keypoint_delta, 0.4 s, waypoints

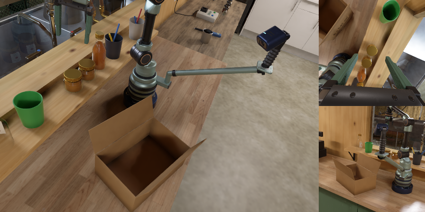R -204 422 711, -8 99 -6, -99 -8 9, 80. Camera 1762, 14 69 71, 98 -20 0

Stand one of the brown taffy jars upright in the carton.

R518573529447496435471482511
